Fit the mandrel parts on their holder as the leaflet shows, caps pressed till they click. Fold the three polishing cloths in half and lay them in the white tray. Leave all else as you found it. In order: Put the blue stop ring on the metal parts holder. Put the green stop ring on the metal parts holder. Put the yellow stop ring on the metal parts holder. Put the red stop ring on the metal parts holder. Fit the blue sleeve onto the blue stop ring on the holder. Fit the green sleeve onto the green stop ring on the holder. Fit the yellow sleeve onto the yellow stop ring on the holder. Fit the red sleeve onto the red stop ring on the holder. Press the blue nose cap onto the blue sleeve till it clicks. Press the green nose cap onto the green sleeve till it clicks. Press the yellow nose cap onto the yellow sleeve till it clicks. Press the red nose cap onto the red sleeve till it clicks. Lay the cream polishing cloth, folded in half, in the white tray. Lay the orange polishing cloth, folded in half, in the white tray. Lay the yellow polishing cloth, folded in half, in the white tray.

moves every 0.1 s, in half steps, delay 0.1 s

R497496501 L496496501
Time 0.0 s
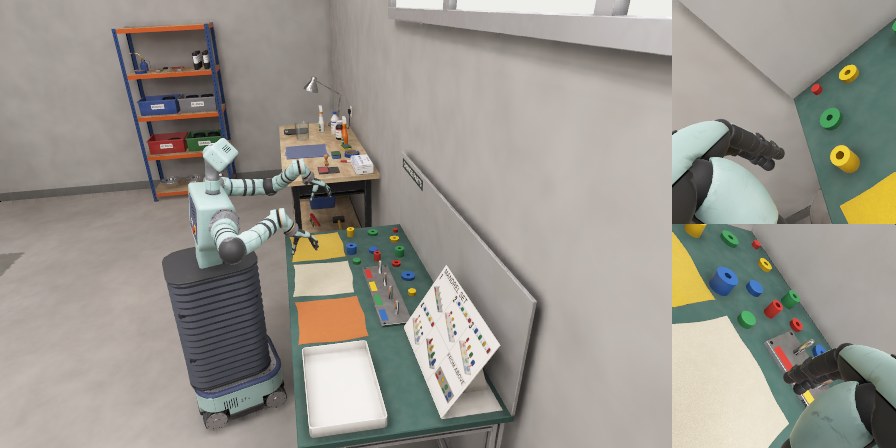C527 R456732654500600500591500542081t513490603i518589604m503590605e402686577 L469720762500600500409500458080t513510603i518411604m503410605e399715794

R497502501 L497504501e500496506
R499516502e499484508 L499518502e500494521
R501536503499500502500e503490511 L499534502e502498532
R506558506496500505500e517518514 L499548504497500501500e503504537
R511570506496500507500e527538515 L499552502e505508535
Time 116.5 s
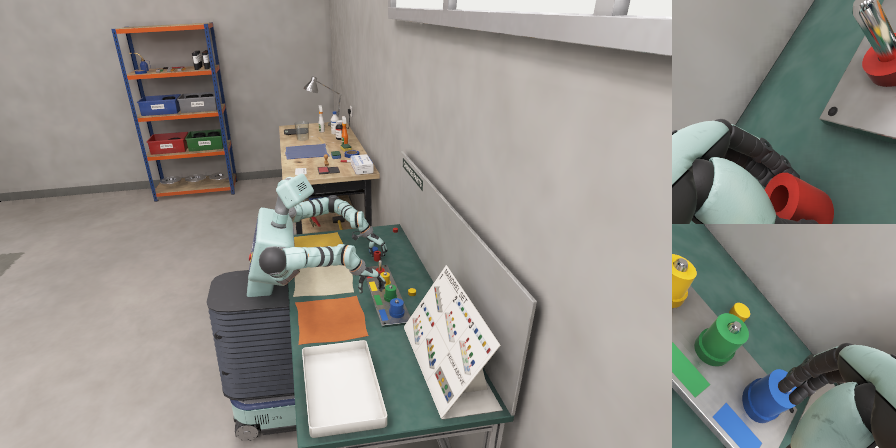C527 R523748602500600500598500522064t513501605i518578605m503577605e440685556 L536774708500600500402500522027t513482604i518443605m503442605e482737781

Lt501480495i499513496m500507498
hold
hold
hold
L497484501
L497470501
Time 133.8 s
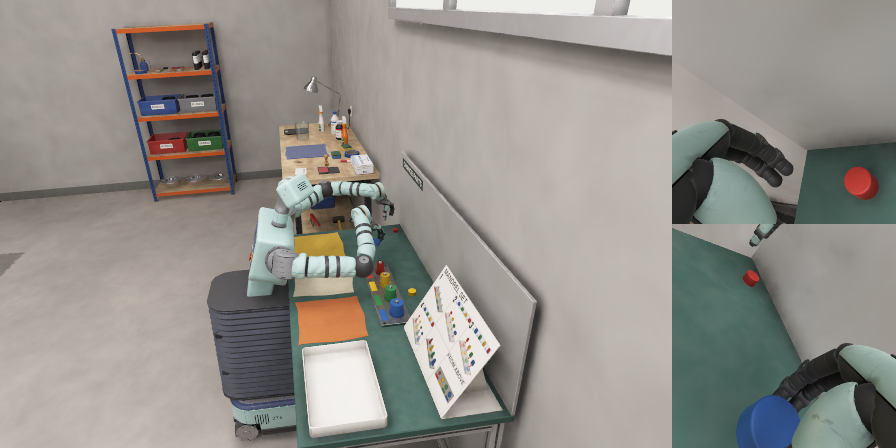C527 R534755708501600501579499562038t513512604i518562605m503562605e515735622 L556757781500600500440500420048t513491605i517430605m504430605e472720792

R509486413497518501500
R509488413499518502500
R508490412500518500500
R509494413498518499500e485498430
R512496411497518501500e482500433
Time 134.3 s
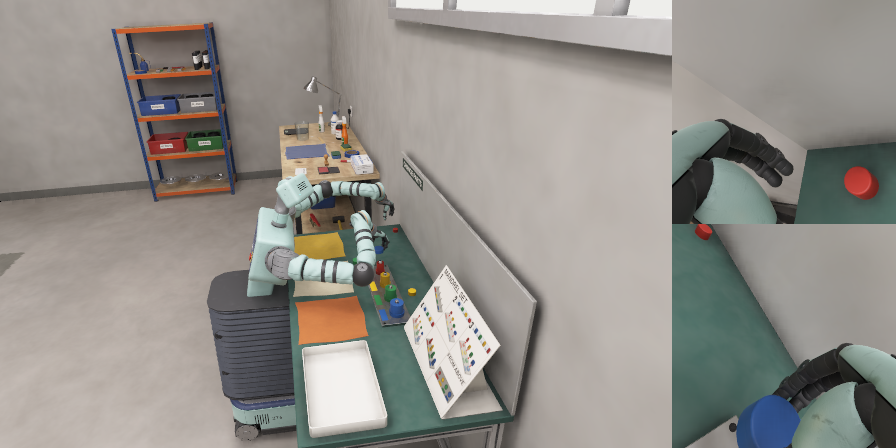C527 R536752684501600501588499547038t512512604i518562605m503562605e514731601 L556758781500600500440500420048t513491605i517430605m504430605e472720792

R511498413499520502500e478498432
R511500413499520502500t504531491m500489497e475498433
R512500411499518502500e471500434
R514502412498516499500
R513500414498516499500
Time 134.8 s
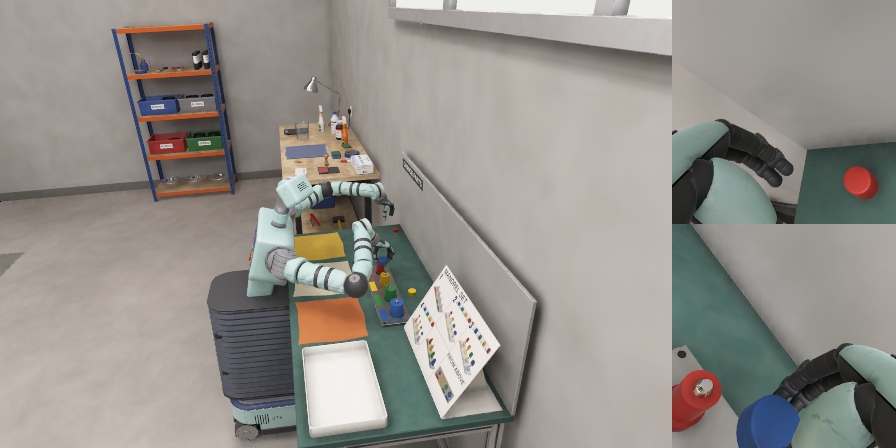C527 R540753661500600501595500531038t513512604i518562605m503562605e506731582 L556758781500600500440500420048t513491605i517430605m504430605e472720792

R513500416499518502500
R513500416499518502500
R511500413498516499500
R511502413498516499500t501530492i499480494 L498496499
R513502416500516500500
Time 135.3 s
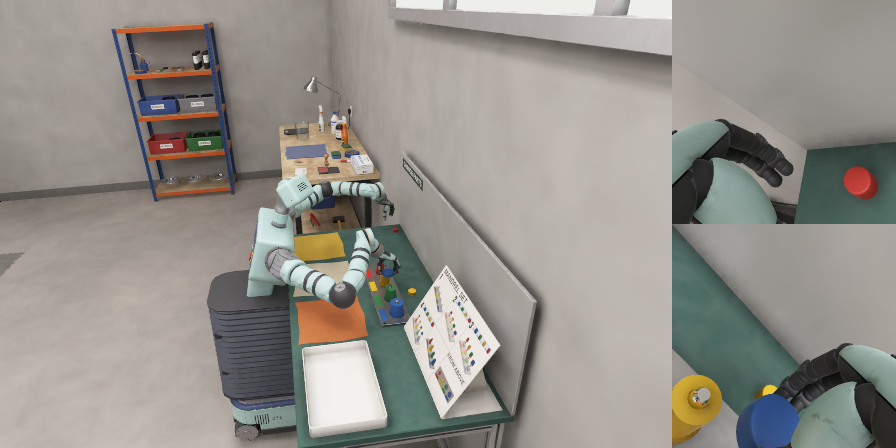C527 R543753637500600501599500516038t514512604i518562605m503562605e494728565 L556757781500600500440500420048t513491605i517430605m504430605e472720792

R513500416500516500500
R513500416500516500500e453490464
R512500418498516499500e457494469
R510500425498516499500e462490475
R508500437500514500500
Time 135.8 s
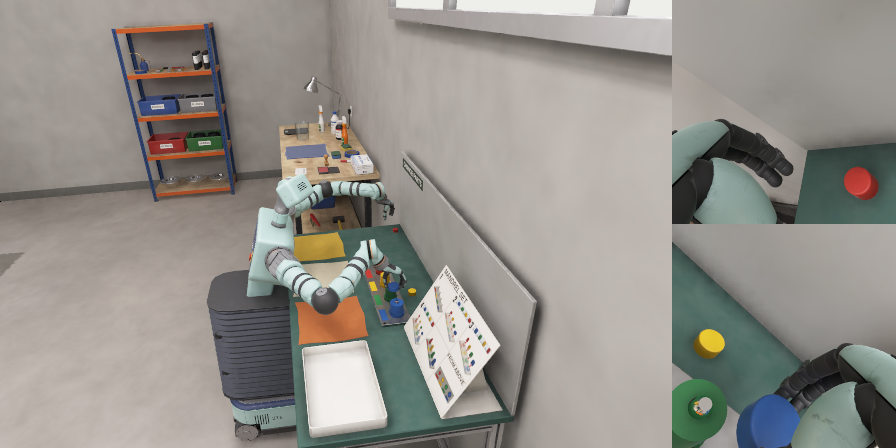C527 R547755614500600501600500501038t514512604i518562605m503562605e480724553 L556757780500600500440500420048t513491605i517430605m504430605e472720791

R507498452500510500500
R505498466498506499500
R501496484
R497496495
Rt500530492m501489497
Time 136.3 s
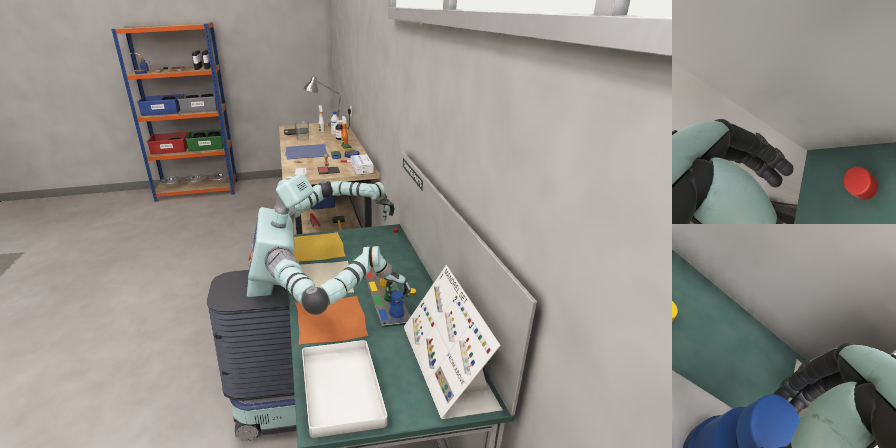C527 R549755602500600500600500493038t514512604i518562605m503562605e473721550 L556757780500600500440500420048t513491605i517430605m504430605e472720791

hold
hold
hold
R497498503
hold
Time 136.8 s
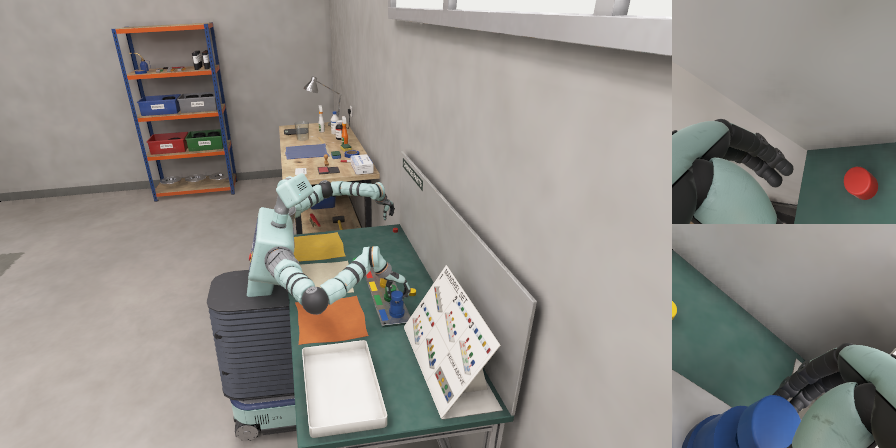C527 R549755602501600500600500493038t512512604i518562605m503563605e473721550 L556757780500600500440500420048t513491605i517430605m504430605e472720791

hold
hold
R497498501
R497500501499502502500
R497502501
R500502500
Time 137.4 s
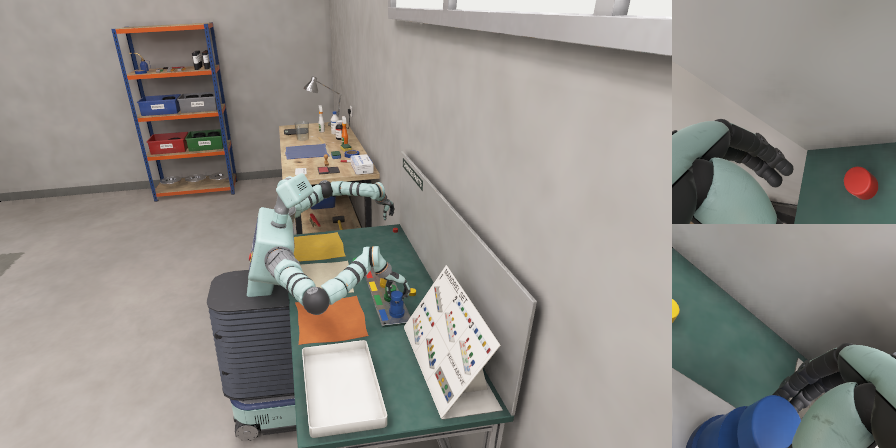C527 R548756603500600500600500492038t512512604i518562605m503563605e474721550 L556757780500600500441500420048t513491605i517430605m504430605e472720791

R498504499
R498504499
R497502501501498503500t503530492
R497502501
R498504499500500500500
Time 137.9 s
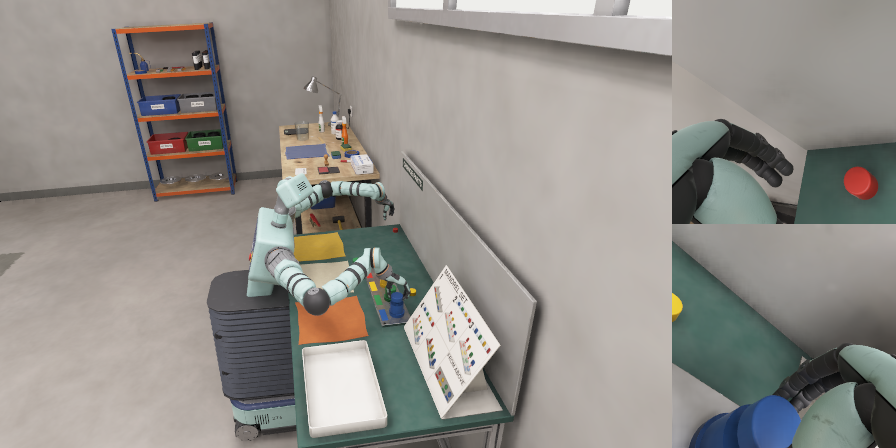C527 R549757603498600501600502493038t512512604i518562605m503563605e474722550 L556757780500600500440500420048t513491605i517430605m504430605e472720791

R498504499
R497502501
R497502501
R496504501
R496504499
